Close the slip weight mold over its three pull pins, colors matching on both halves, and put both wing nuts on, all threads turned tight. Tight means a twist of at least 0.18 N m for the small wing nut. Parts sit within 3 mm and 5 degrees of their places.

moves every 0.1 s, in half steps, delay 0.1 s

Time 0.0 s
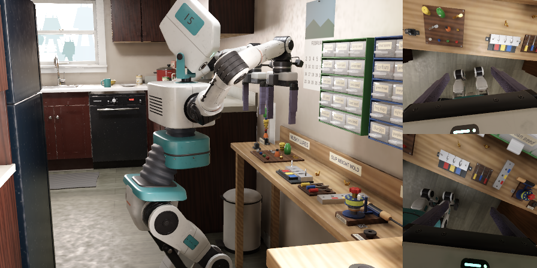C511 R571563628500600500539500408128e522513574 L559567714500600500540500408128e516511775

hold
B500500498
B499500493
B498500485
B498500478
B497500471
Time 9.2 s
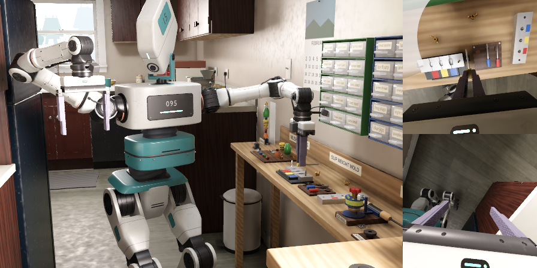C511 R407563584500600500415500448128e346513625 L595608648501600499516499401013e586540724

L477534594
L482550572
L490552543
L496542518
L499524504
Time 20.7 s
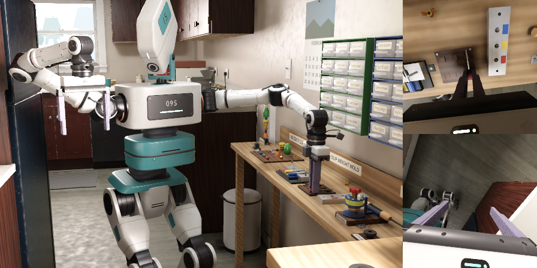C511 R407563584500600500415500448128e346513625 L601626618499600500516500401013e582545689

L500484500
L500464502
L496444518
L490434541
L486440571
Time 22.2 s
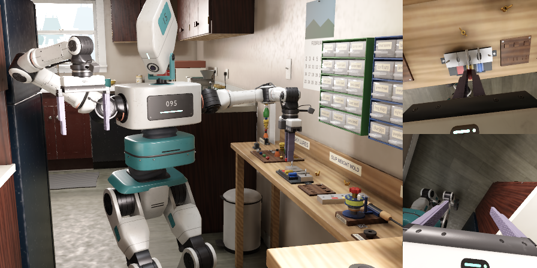C511 R407563585500600500415500448128e346513625 L590612674500600499517499401013e580551749

L495538520
L499522506
L500508500
hold
L500500500
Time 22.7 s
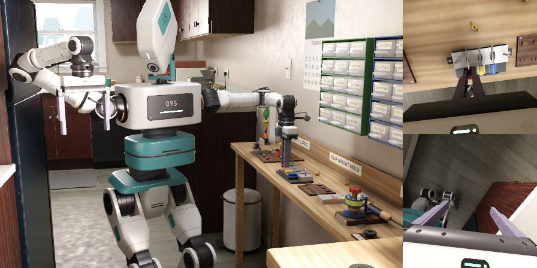C511 R407563584500600500415500448128e346513625 L588620680500600500517500401013e577555755

hold
hold
L500516500500502500500
L502528502
L502522502
hold
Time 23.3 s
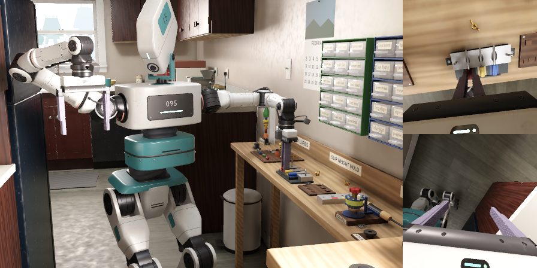C511 R407563584500600500415500448128e346513625 L589624680500600500516500401013e576555755

hold
L498500500500500500512
hold
L500500500
hold
hold
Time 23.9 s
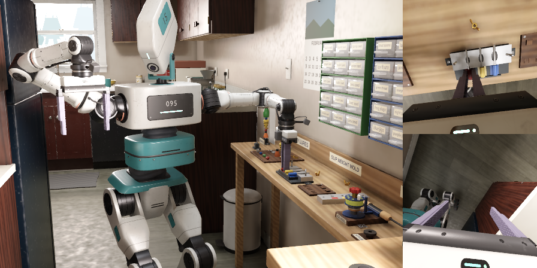C511 R407563584500600500415500448128e346513625 L588624680500600500516500401016e576555755

hold
L500498500
L500484500
L500468500
L500460500
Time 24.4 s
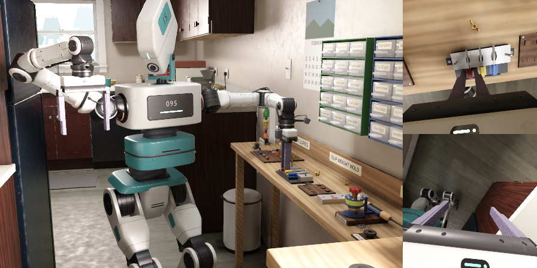C511 R407563584500600500415500448128e346513625 L588620680500600500516500401025e576555755

L500462500
L500478500
L500492500
hold
hold
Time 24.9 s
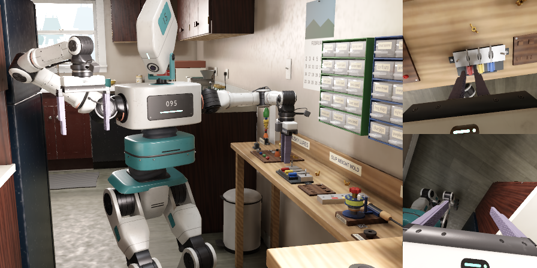C511 R407563584500600500415500448128e346513625 L588615680500600500516500401025e576555755

hold
L500502486499486504540
L498502467497470506540
L495500447493452507540
L493500430491434509528
L493500418488422513500
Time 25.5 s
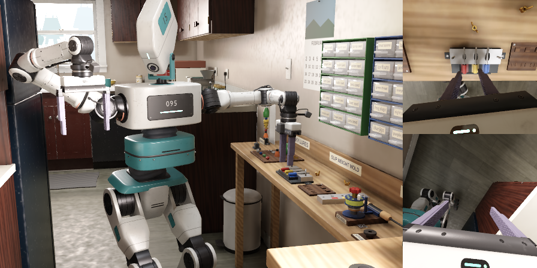C511 R407563584500600500415500448128e346513625 L588615672496600496543498410065e580551748

L496500413486416512500e516476456
L500500409484412510500e514474459
L506498410483412508500
L512500411483412506500
L518500412481412503500
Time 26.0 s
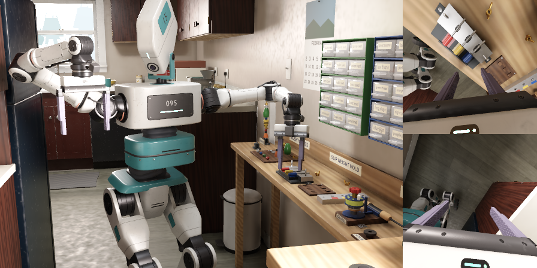C511 R407563584500600500415500448128e346513625 L588615648496598479595497469067e584545735

L524498414480414501500
L530498417480414497500e508478443
L537500418482412496500
L543498419483412492500
L549498424486412488500
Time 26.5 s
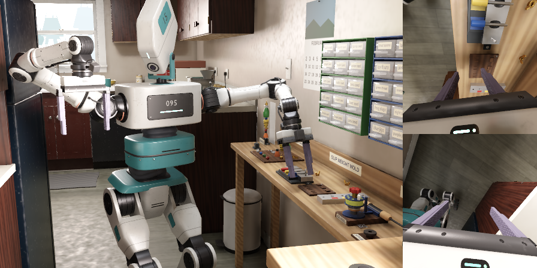C511 R407563584500600500415500448128e346513625 L595615625520593470587497549067e586540717

L552498428486412486500e488480383
L556498431488412484500e476486369
L559498435492414483500e462500364
L554500443492422485500e453512368
L549502452494430485500
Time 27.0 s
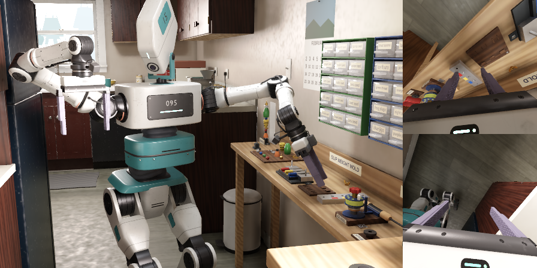C511 R407563584500600500415500448128e346513625 L608615607548587487531497595067e581538688

L543510468495448489500
L533524482497472494500
L523522495499488496500
hold
L504500501
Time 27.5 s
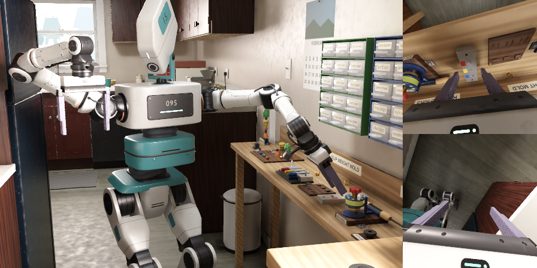C511 R407563584500600500415500448128e346513625 L618619599556582506491499600067e570545668

hold
hold
hold
L510510501
L522522503
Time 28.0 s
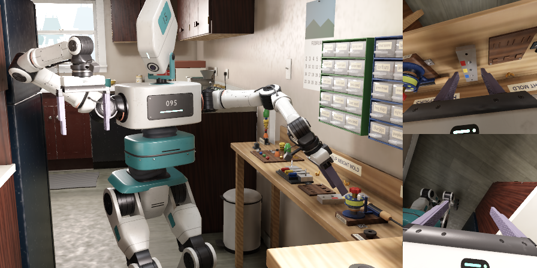C511 R407563584500600500415500448128e346513625 L619619599557582505491500600067e570545668

L524532503
L520530503498500500500
L512518502
hold
hold
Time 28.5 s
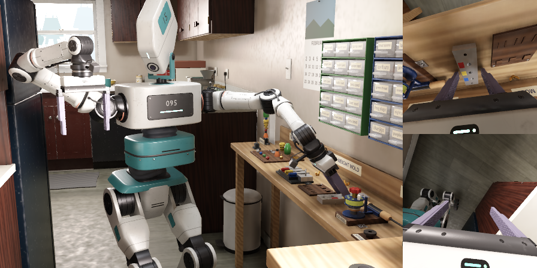C511 R407563584500600500415500448128e346513625 L624625600557582505491500600067e570549667

hold
L500498500500500500460
L500500500500500500460
L500500500500500500460
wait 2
L500500500500500500460
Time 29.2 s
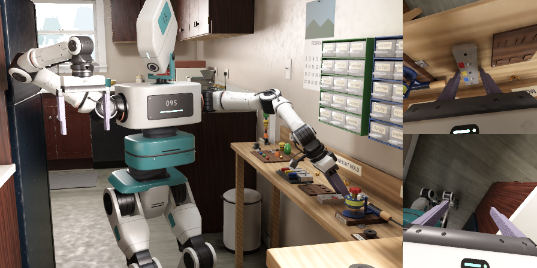C511 R407563584500600500415500448128e346513625 L624625600557582505491500600049e570549667

L500500500500500500490
L500500500500500500490
L496492499500500500490
L486478498
L471454504500506498500
L455436520500516498500
L450428542500526500500
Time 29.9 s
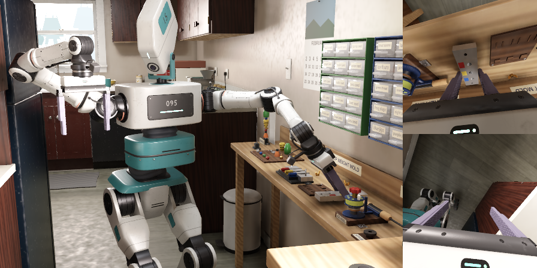C511 R407563584500600500415500448128e346513625 L619619600558582503495500600050e574542673

L452430558500536502500
L452438572502546502500
L452444582502552500500e534468648
L453450592502558500500e524490663
L456464603502562500500e513526682
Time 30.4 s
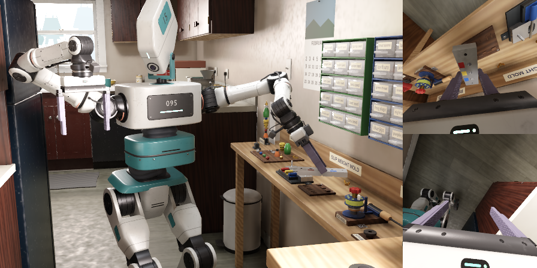C511 R407563584500600500415500448128e346513625 L606602619554582479535500594050e584533710

L463480608502564500500e496560691
L475496608502564500500e473588682
L484506605502562500500
L492514602500560500500
L500520603500558498500
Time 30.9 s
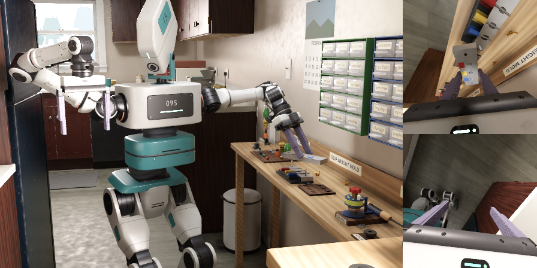C511 R407563584500600500415500448128e346513625 L599600645535582456578500562050e579551750

L508524602500554498500
L511526596500550498500
L509530570500536500500
L505532537500520500500
L502524514502508498500
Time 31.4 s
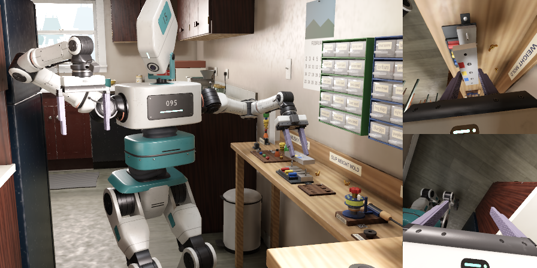C511 R407563585500600500415500448128e346513625 L600607670511582443598500519050e559572772

L501508506
L502498502500500500500
hold
hold
hold
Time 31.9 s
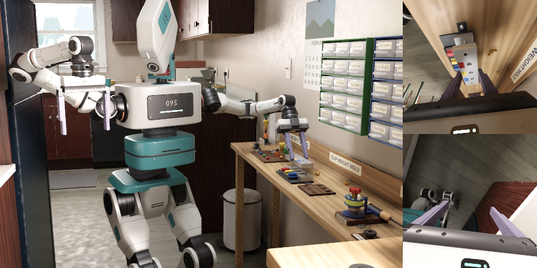C511 R407563584500600500415500448128e346513625 L601610671510582444599500516050e558572773

L498500500
L498504500498500502500
L500506500
L500508500
L500508500
L498508500
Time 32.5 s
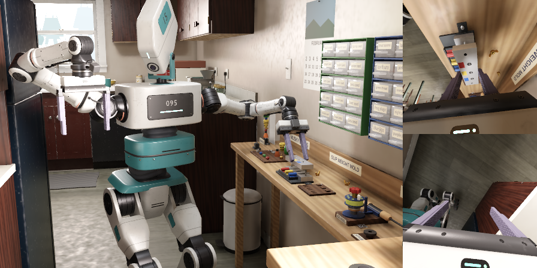C511 R407563584500600500415500448128e346513625 L601612671509582443599501516050e558572773

L500508502
L500510502
L500510500
L498508500
L500508500
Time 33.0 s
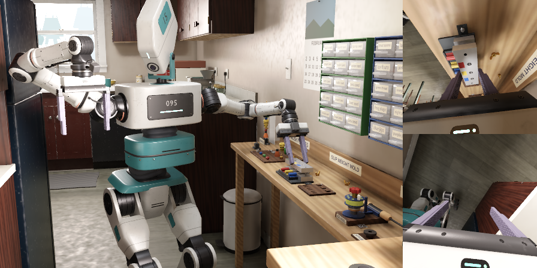C511 R407563584500600500415500448128e346513625 L601615671509582443599501516050e557573774

L500510500
L500510500
L500508500
L500508502e498508498
L498506502
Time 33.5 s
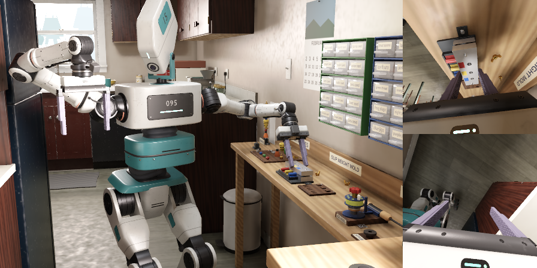C511 R407563584500600500415500448128e346513625 L601618671509582443599501516050e557572774

L498504500
hold
L500502500
hold
hold
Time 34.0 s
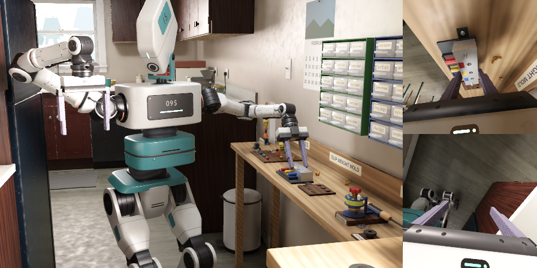C511 R407563584500600500415500448128e346513625 L601619671509582443599501516050e557573774

L500498500
hold
hold
hold
L500500500500500500514
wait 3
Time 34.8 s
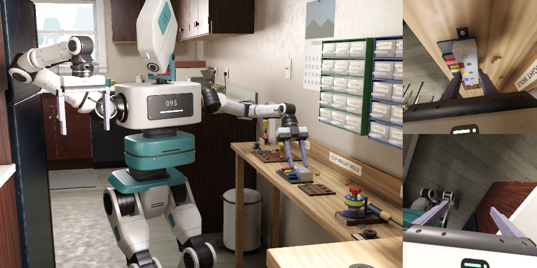C511 R407563584500600500415500448128e346513625 L601619671509582443599501516056e557573774

L500498502
L499486510
L499474522502504500500
L517474527512526500500
L541482524524552499500
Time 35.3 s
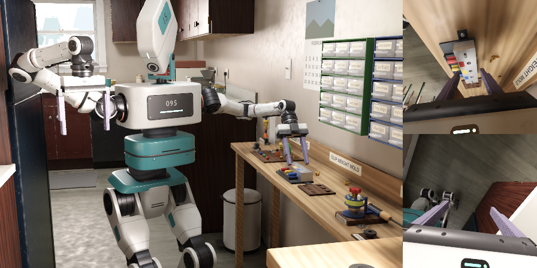C511 R407563585500600500415500448128e346513625 L602614675505584446600500508064e558572773

L560494516533572496500
L569502512533580492500
L569508510532580486500
L566514507528572484500
L548524505522552487500
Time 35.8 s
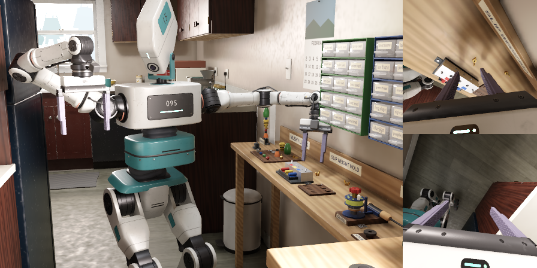C511 R407563584500600500415500448128e346513625 L619615678484596477581500442064e579552749

L526534502514530490500
L510526501
L504512501
L502502500500500498500
L500500500
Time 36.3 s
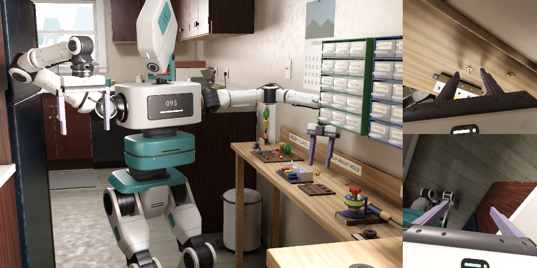C511 R407563584500600500415500448128e346513625 L623620678486598485573500431064e582550744

hold
hold
L498516498500500500466
L495532495
L493538495500500502500
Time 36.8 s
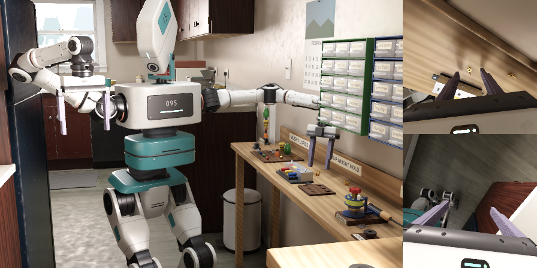C511 R407563584500600500415500448128e346513625 L622622678486598485573500431064e582550744

L493534495
L496522497
hold
L500500500
hold
hold
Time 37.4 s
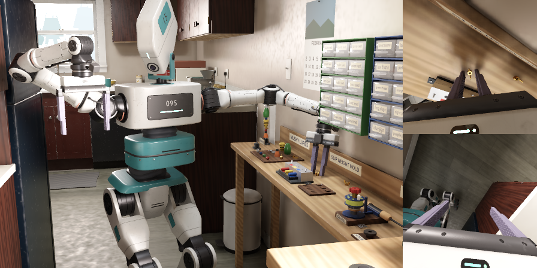C511 R407563584500600500415500448128e346513625 L621628677485598485573500431030e582551743

hold
L500500500500500500470
hold
hold
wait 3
L502492502
